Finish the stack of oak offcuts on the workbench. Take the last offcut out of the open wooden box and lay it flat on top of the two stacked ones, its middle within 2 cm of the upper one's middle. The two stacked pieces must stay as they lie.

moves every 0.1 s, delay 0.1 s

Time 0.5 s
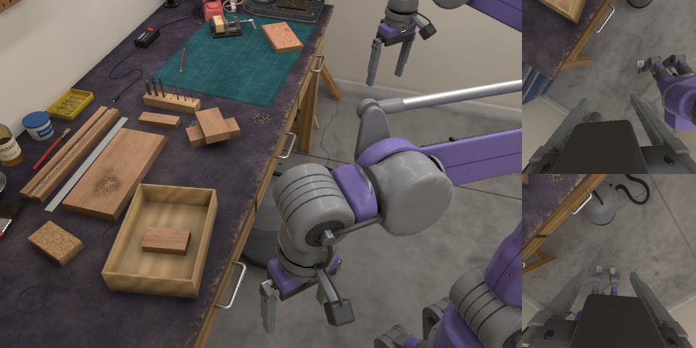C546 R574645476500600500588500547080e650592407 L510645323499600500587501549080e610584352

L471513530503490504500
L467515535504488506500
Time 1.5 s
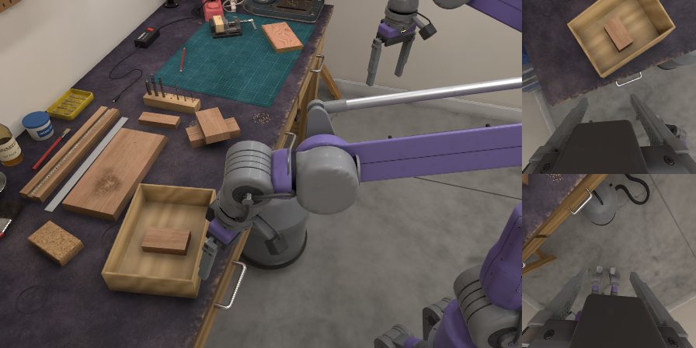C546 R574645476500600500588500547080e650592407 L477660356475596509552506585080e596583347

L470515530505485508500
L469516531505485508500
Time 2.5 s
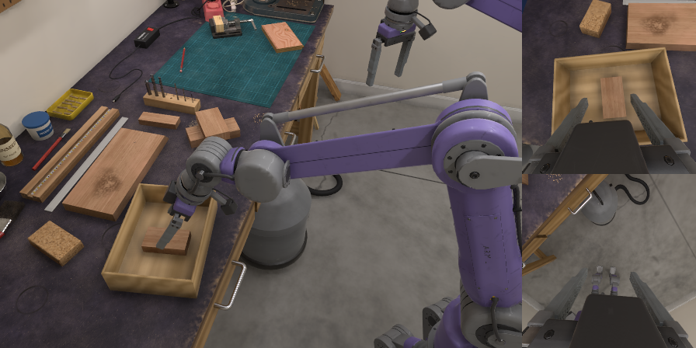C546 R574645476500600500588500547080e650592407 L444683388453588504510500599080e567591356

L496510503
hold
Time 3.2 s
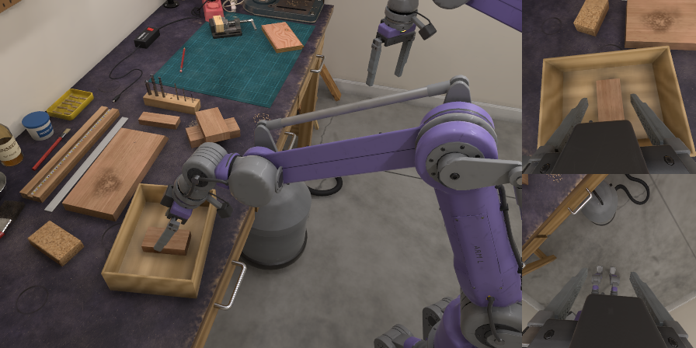C546 R574645476500600500588500547080e650592407 L442688389453588505510500599080e562594358

L498520501501499501500
L498518501
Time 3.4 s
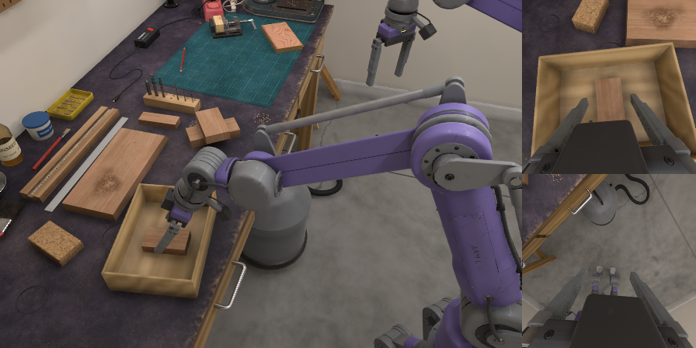C546 R574645476500600500588500547080e650592407 L442691389453588505510500599080e561594358

L499513500500500500500
L500506500
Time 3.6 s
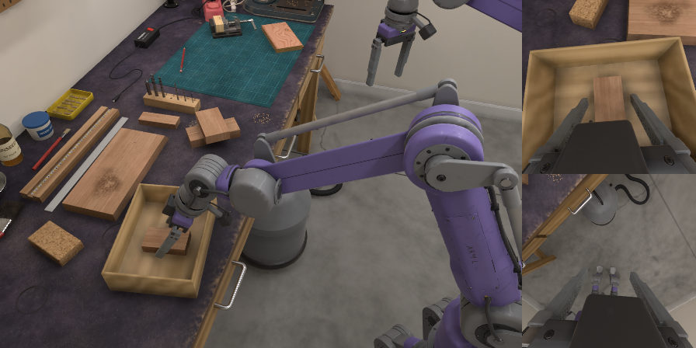C546 R574645476500600500588500547080e650592407 L442695389452587505509499600080e559595359

hold
hold
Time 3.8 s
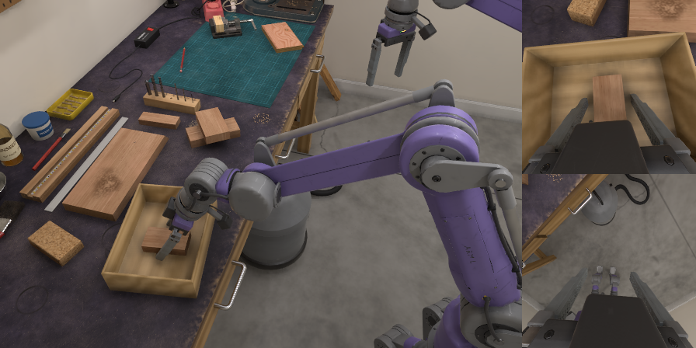C546 R574645476500600500588500547080e650592407 L442697389452588505510500600080e559596359

L500500500500500500460
L500500500500500500460
L500500500500500500460
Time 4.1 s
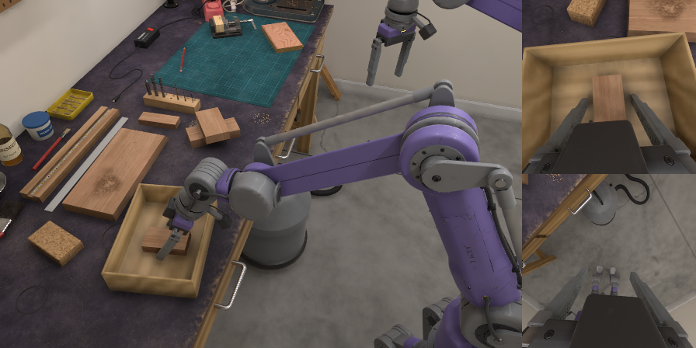C546 R574645476500600500588500547080e650592407 L442697389452588505510500600080e559596359

L500500500500500500460
L500500500500500500460
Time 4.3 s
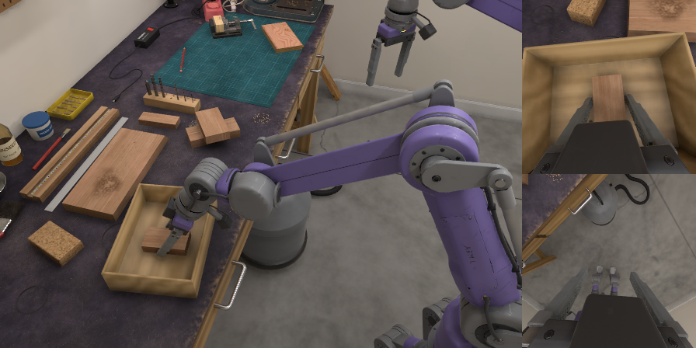C546 R574645476500600500588500547080e650592407 L442697389452588505510500600056e559596359

L500500500500500500490
L500499500500500500490
L500494500500500500490
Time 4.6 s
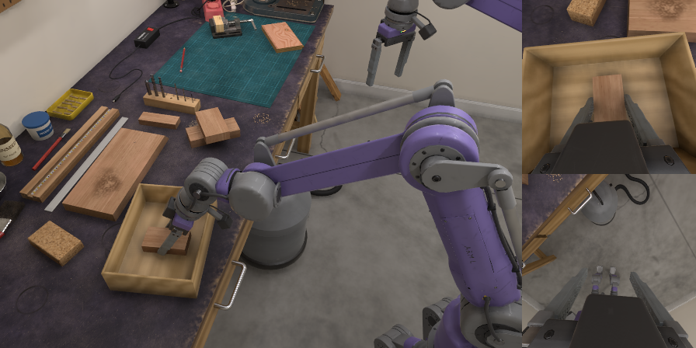C546 R574645476500600500588500547080e650592407 L442697389452588505510500600054e559596359

L500486500
L500473500
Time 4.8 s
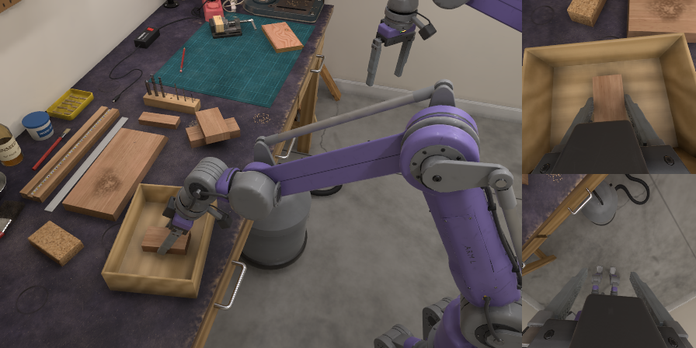C546 R574645476500600500588500547080e650592407 L442695389452588505510500600054e560595358

L501462501
L502455508500502500500
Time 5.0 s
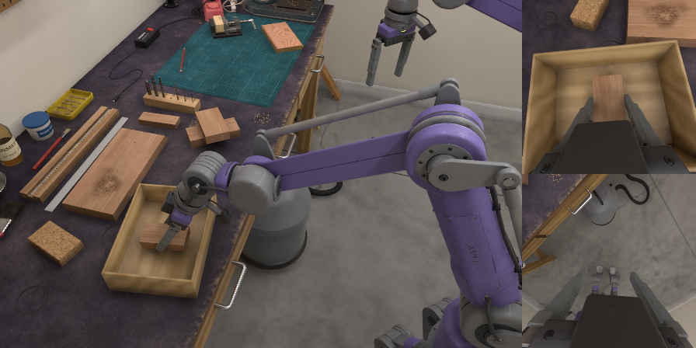C546 R574645476500600500588500547080e650592407 L442691389452588505510500600054e561594358

L503456518500505500500
L506468534500509501500
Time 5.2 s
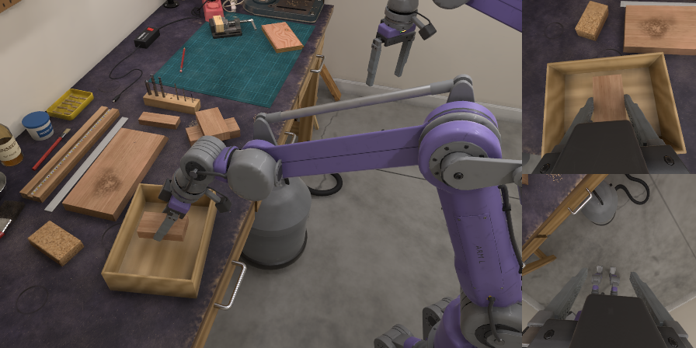C546 R574645476500600500588500547080e650592407 L442678391453588506512500599054e566592357

L508482547500513501500
L509493552500516500500
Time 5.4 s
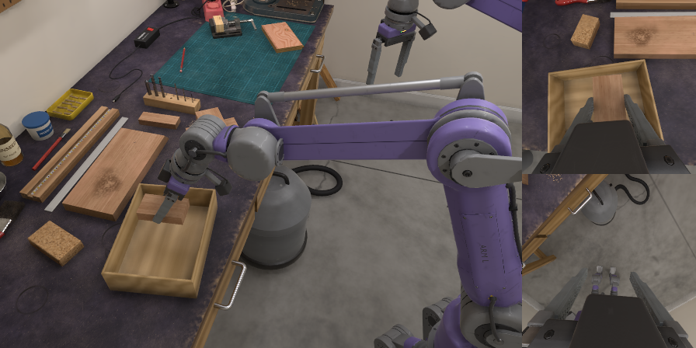C546 R574644476500600500588500547080e650592407 L443673397453588508517500599054e567591357

L509499552500517500500
L509501550501518500500
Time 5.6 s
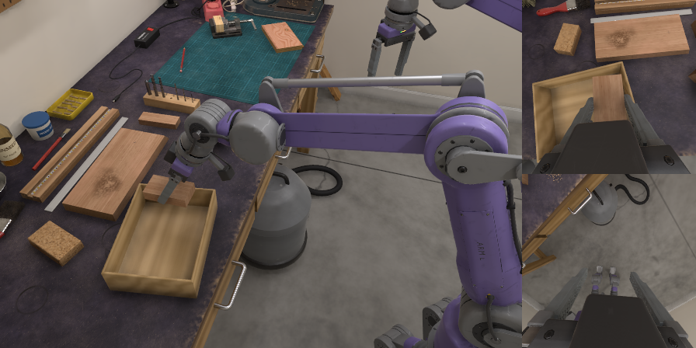C546 R574645476500600500588500547080e650592407 L445672408454588513528500596054e566592359

L509500548501518500500
L509500546501518500500
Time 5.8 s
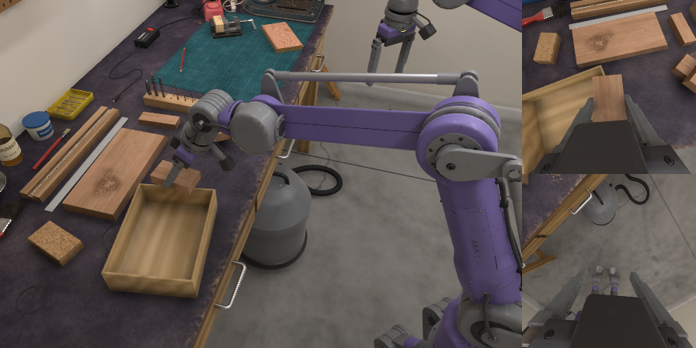C546 R574645476500600500588500547080e650592407 L447672419456588519541500591054e565594362

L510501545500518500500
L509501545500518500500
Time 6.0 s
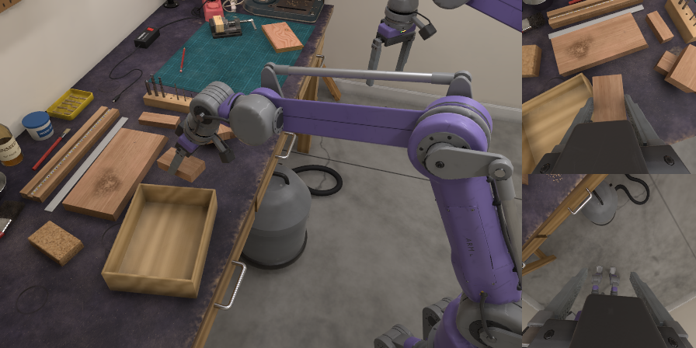C546 R574645476500600500588500547080e650592407 L449672429459588525553500585054e563595364

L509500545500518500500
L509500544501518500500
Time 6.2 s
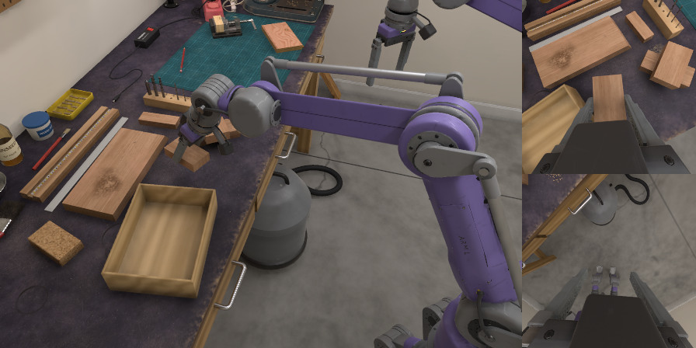C546 R574645476500600500588500547080e650592407 L451672439463588530564500577054e561598367

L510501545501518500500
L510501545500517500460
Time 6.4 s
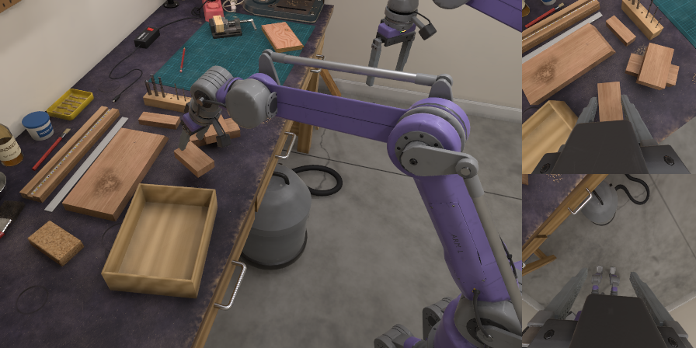C546 R574645476500600500588500547080e650592407 L453672449468588535573500568044e558600370

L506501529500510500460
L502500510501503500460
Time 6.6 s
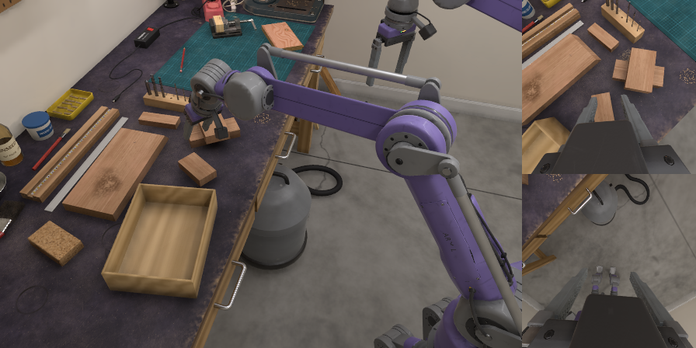C546 R574645476500600500588500547080e650592407 L455672461473588539583500556044e555606375

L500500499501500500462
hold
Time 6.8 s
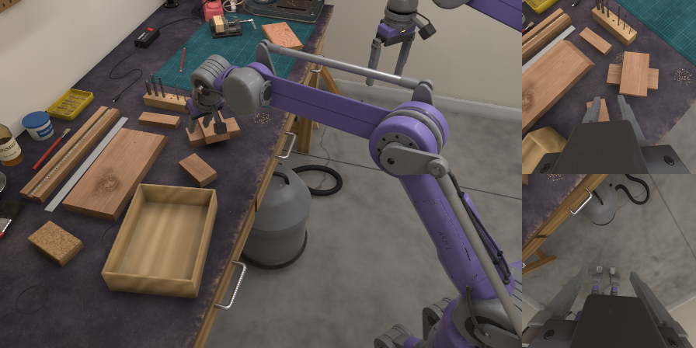C546 R574645476500600500588500547080e650592407 L455672462474588540583500555024e555606375

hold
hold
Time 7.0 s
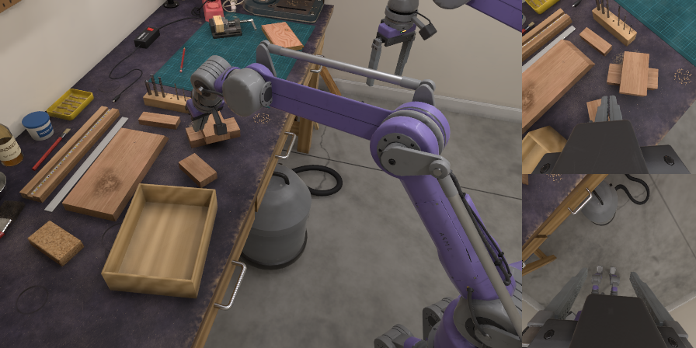C546 R574644476500600500588500547080e650592407 L455672461474588540583499556000e555605375

L500501494500499500540
L500504487500498500540
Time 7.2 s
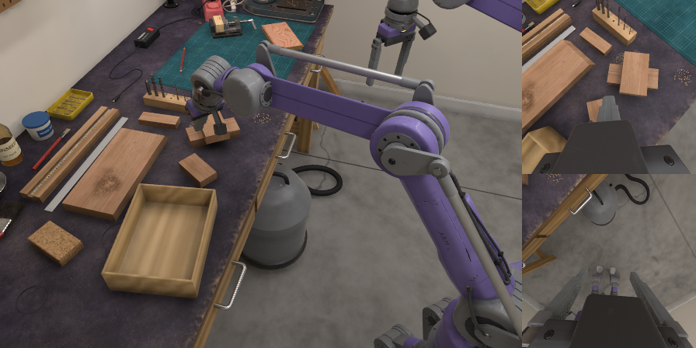C546 R574645476500600500588500547080e650592407 L455673461474588540583499556000e555605375

L498511477500495500540
L497519471500492500540
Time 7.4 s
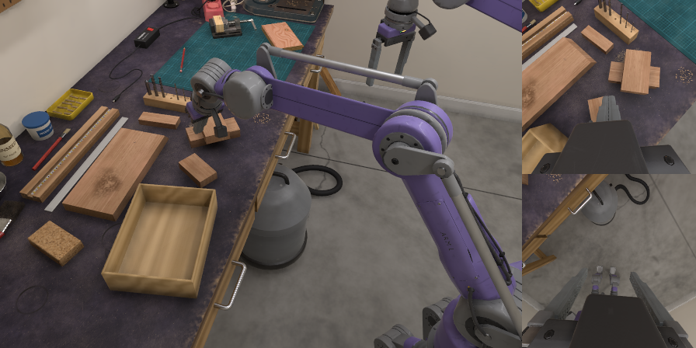C546 R574645476500600500588500547080e650592407 L455673458473588540582500557006e556604373

L495529475499491500540
L495534485499492500540
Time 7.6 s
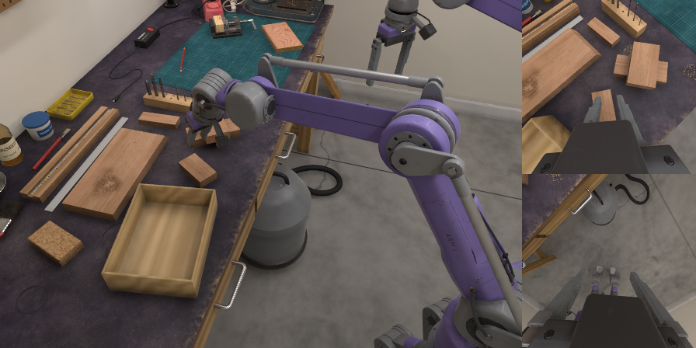C546 R574645476500600500588500547080e650592407 L455677452471587538579500561035e557602371

L496529494499495500531
L498518499
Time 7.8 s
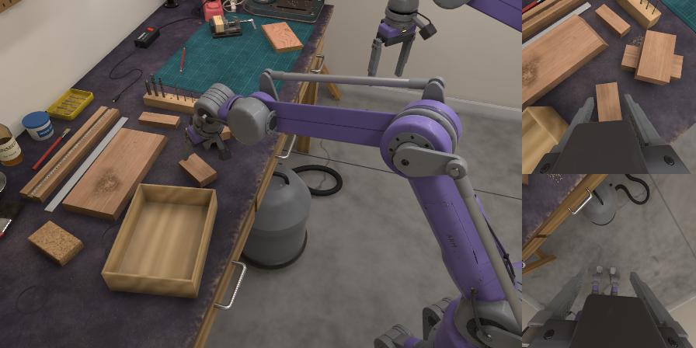C546 R574644476500600500588500547080e650592407 L453685449468588536575500566064e557602371

L500508500500499500500
hold
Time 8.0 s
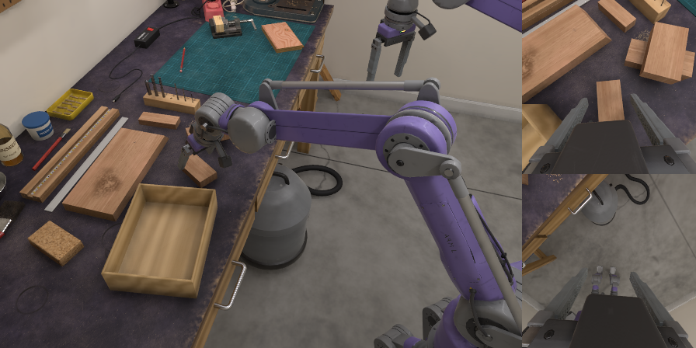C546 R574645476500600500588500547080e650592407 L453689448468588535574500567080e556603372

L500500500
hold
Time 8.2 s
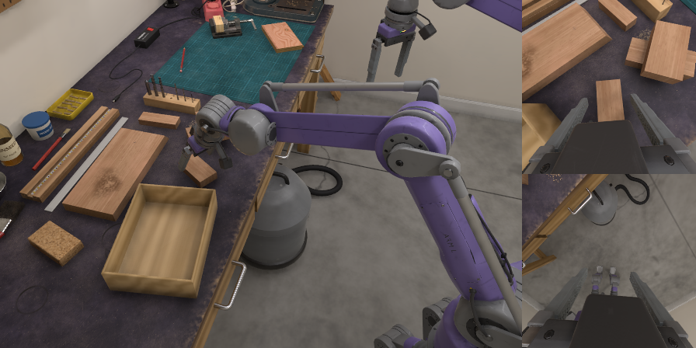C546 R574645476500600500588500547080e650592407 L453689448467588535573500568080e556603372

hold
hold
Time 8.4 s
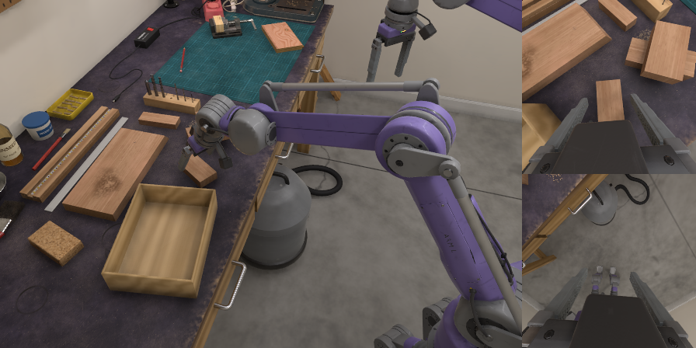C546 R574645476500600500588500547080e650592407 L453689448467588535573500568080e556603372

L500505500
L500510500
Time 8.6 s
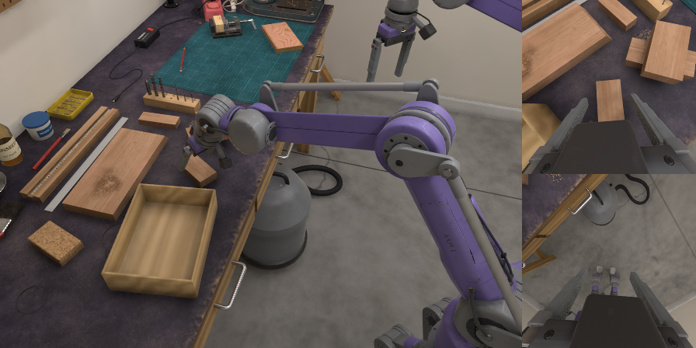C546 R574645476500600500588500547080e650592407 L453690448467588535573500568080e556603372

L500515501
L500518501
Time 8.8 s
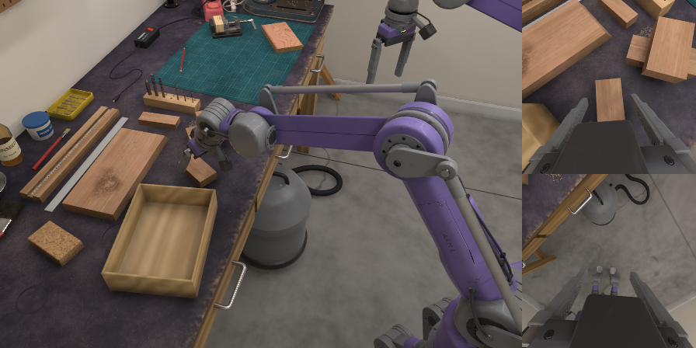C546 R574645476500600500588500547080e650592407 L453692448467588535573500568080e555604372

L500516500
L500511500
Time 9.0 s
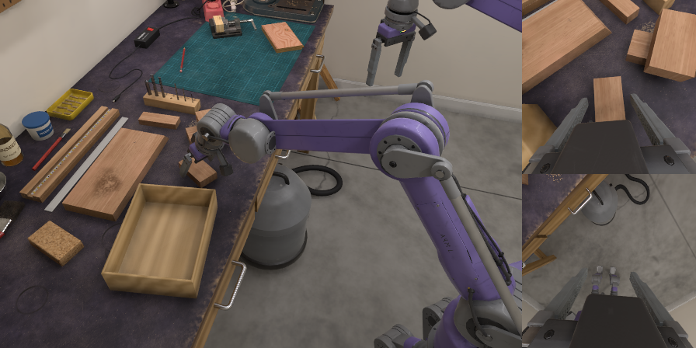C546 R574645476500600500588500547080e650592407 L453696449467588535573500568080e554605373

L500506500
hold
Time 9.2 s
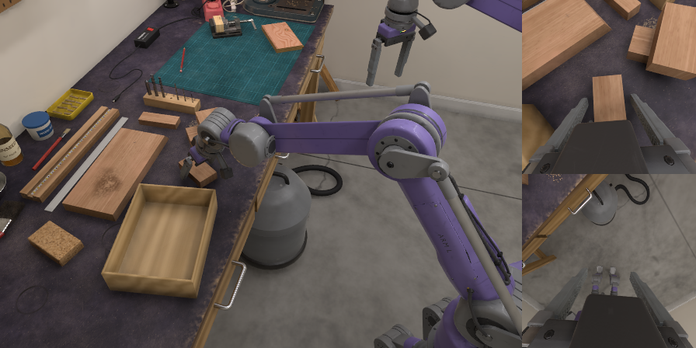C546 R574645476500600500588500547080e650592407 L453698449467588535573500568080e554606373

hold
hold
L500500499500501499460
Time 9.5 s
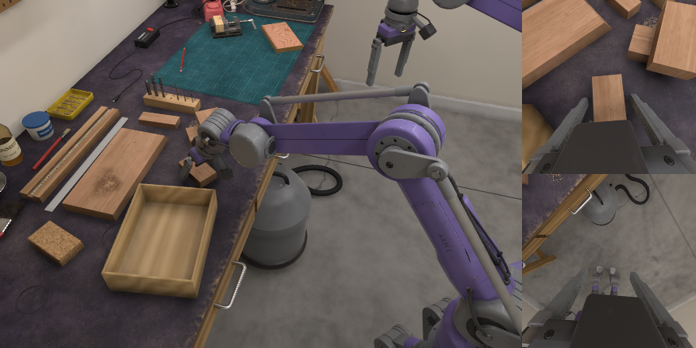C546 R574645476500600500588500547080e650592407 L453699449467588535573500568080e553606374

L500500500500501499460
L500500500500500500460
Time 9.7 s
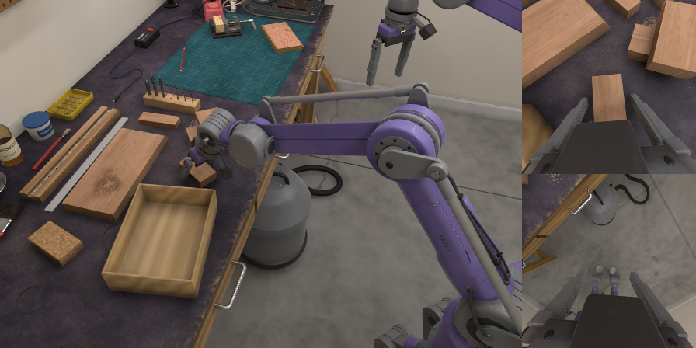C546 R574645476500600500588500547080e650592407 L453699448468588536574500567080e553606373

L500499500500500500460
L500499500500500500460
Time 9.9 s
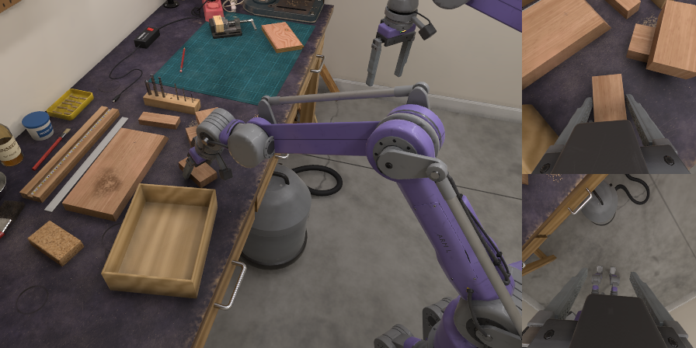C546 R574645476500600500588500547080e650592407 L453699448468588536574500567056e553606374

L500500500500500500490
L500497500500500500490
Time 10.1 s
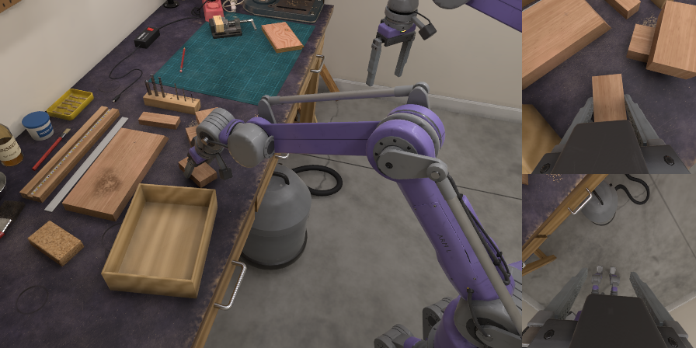C546 R574645476500600500588500547080e650592407 L453698448468588536574500567054e553606373

L500492500500500500490
L500482500
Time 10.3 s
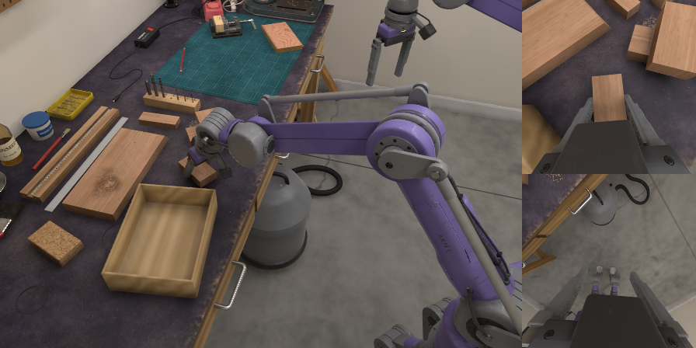C546 R574645476500600500588500547080e650592407 L453698448468588535574500567054e553606373

L500471500
L501462501
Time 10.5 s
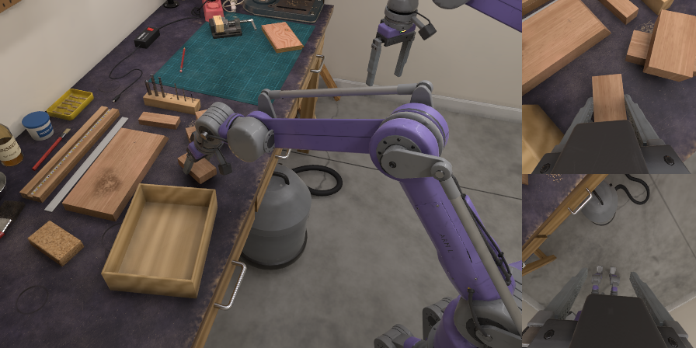C546 R574645476500600500588500547080e650592407 L453693448468588535574500567054e554605373

L501455504
L503458514500503501500
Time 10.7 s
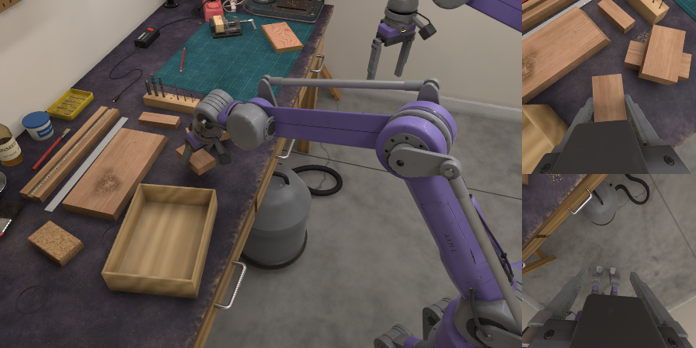C546 R574645476500600500588500547080e650592407 L453684449469588535574500567054e556603372

L506467529500508501500
L508479541500512500500
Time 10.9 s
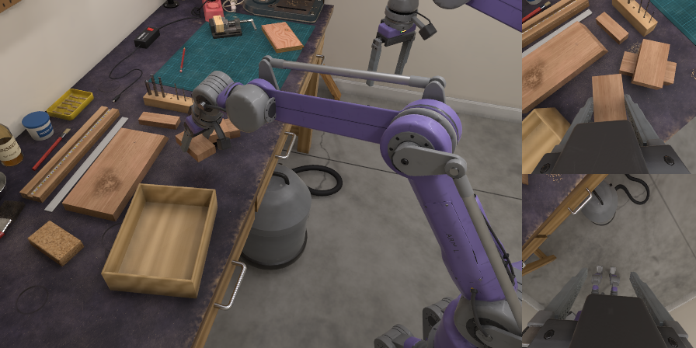C546 R574644476500600500588500547080e650592407 L454675453469588536576500565054e557602371

L509491547500515500500
L510500550501516500500
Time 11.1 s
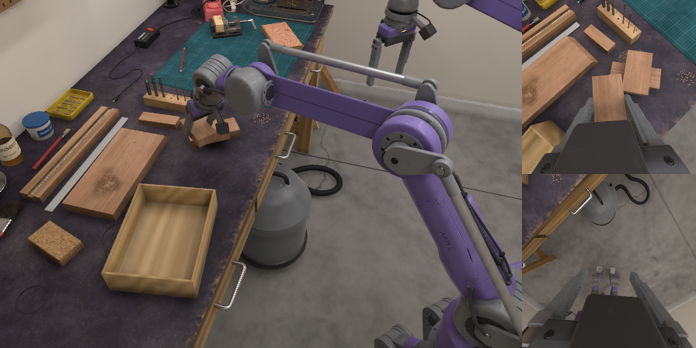C546 R574645476500600500588500547080e650592407 L456672462473588539582500557054e556605374

L510503550501515500500
L509508545501513500500
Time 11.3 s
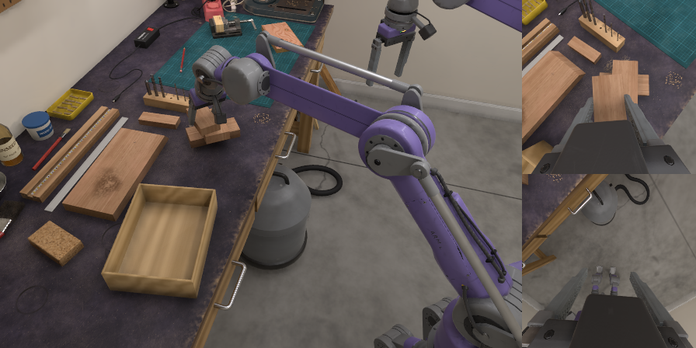C546 R574645476500600500588500547080e650592407 L458672476479588542590500544054e550615382

L508515537501510501500
L505517525501506501500
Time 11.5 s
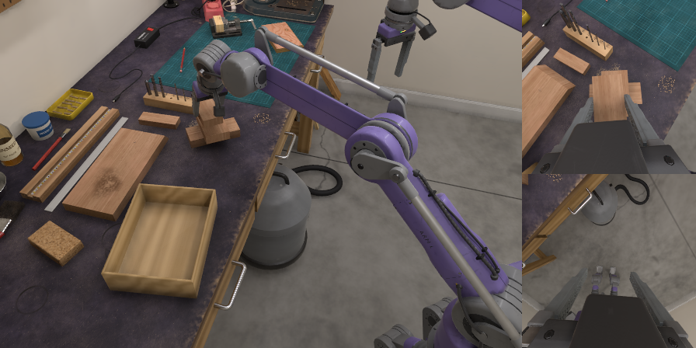C546 R574645476500600500588500547080e650592407 L460674482482588544592500538054e549619385

L502514512500503500500
L500510503
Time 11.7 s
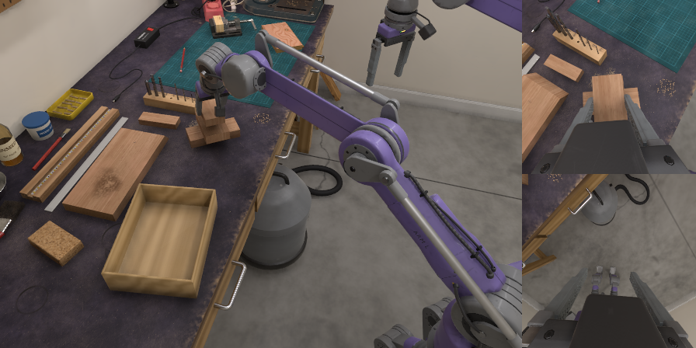C546 R574645476500600500588500547080e650592407 L460678487483588545594500535054e547624388

hold
hold
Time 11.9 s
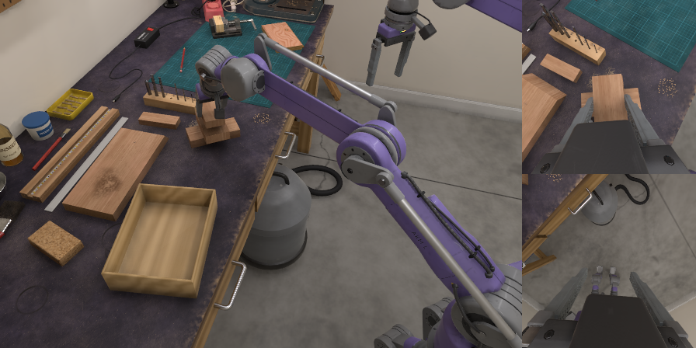C546 R574645476500600500588500547080e650592407 L460680487484588545594500534054e547626389

L501499500
hold
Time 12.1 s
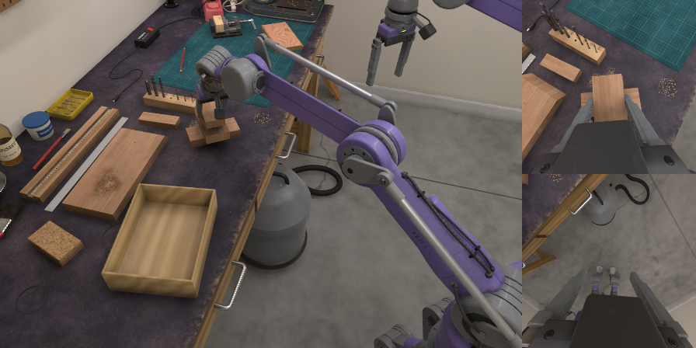C546 R574645476500600500588500547080e650592407 L460680487484588545594500534054e547626389

hold
L500504500
L499508500501499500500
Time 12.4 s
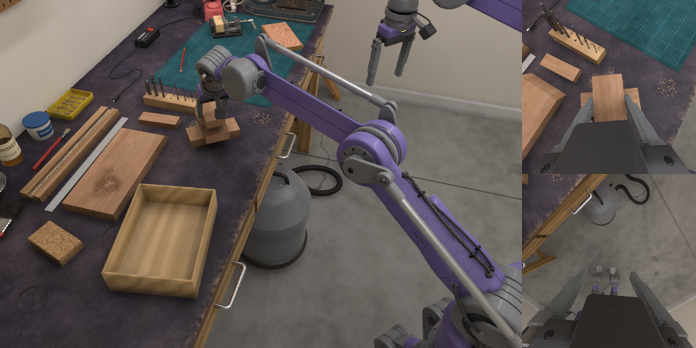C546 R574645476500600500588500547080e650592407 L461680487484588545594500535054e547625389

L499509500
L500508500
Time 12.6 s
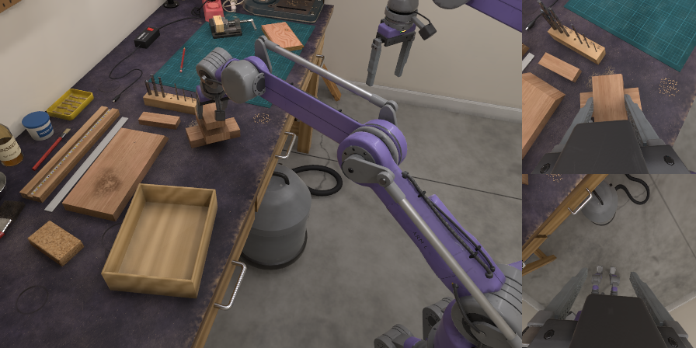C546 R574645476500600500588500547080e650592407 L460682487483588545594500535054e547625388

L500506500
L500504500
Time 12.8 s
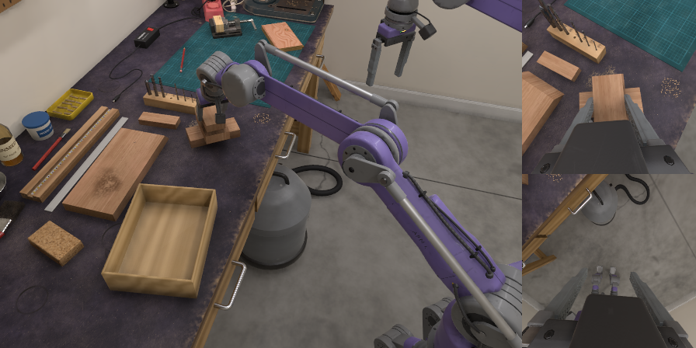C546 R574645476500600500588500547080e650592407 L460684487483588545594500535054e547625388

L500502500
L500501500
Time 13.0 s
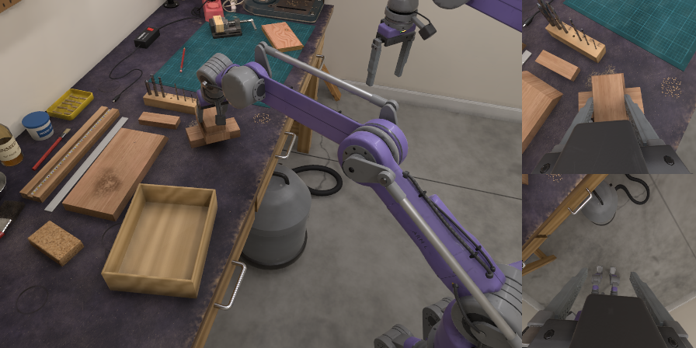C546 R574645476500600500588500547080e650592407 L460684487483588545594500535054e547625388

L500501500500500501500
hold
